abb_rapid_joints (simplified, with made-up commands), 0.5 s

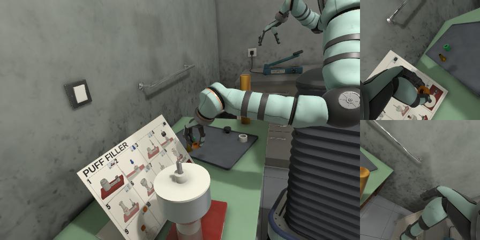R joints 41 63 -20 143 102 -129 112, 377 -223 398, 0 0 -100, 100 0 0, 81, tips 13 -10 103, 18 89 104, 3 90 105. L joints -13 36 22 103 68 -72 8, 347 499 144, 0 0 -100, -100 -3 0, 18, tips 13 -25 104, 17 -54 105, 4 -56 105. Torso joints 317. Base. Camera -60 957 489, 66 -65 -38, -73 -67 -13
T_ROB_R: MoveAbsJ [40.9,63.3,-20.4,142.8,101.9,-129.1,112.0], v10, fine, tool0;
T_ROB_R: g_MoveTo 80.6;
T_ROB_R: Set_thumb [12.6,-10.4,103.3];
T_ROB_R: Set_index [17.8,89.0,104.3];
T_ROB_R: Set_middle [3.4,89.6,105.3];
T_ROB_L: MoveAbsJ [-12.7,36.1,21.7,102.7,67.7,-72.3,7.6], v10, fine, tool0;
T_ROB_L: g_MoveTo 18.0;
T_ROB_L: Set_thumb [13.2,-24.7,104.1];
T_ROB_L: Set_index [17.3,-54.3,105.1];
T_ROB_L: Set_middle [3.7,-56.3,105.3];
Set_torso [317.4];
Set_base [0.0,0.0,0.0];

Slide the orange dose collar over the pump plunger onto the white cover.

T_ROB_R: MoveAbsJ [41.0,63.4,-20.4,142.8,102.0,-129.2,112.0], v10, fine, tool0;
T_ROB_R: Set_thumb [12.6,-10.3,103.3];
T_ROB_L: MoveAbsJ [-20.7,46.9,35.3,97.8,88.4,-76.4,-1.4], v300, fine, tool0;
T_ROB_L: g_MoveTo 3.0;
T_ROB_L: Set_thumb [14.0,-34.1,101.5];
T_ROB_L: Set_index [17.2,-48.1,103.5];
T_ROB_L: Set_middle [4.0,-51.8,104.0];
Set_base [0.1,0.0,0.0];
